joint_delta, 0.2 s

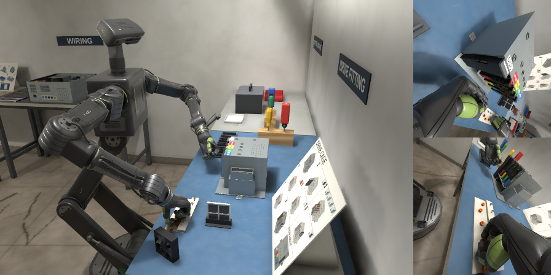R joints 74 97 -113 108 127 -33 -79, 291 -407 0, 0 0 -100, 56 83 0, 2, tips 17 34 106, 18 57 108, 6 43 74, -10 40 65, -21 39 59. L joints 63 40 -98 114 -147 17 -6, 408 -64 111, -1 -100 4, -53 4 85, 0, tips 15 -44 124, 21 -54 125, 4 -50 125, -13 -51 121, -28 -53 109. Torso joints 420. Base. Camera 457 -1319 676, -5 93 -37, 100 4 -3

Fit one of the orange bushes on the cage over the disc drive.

R500501502502497498504499t501501499i500498499m500500497r500500498l501500498 Lt500496499i500503500m500501500r500500500l500500500 B500500500
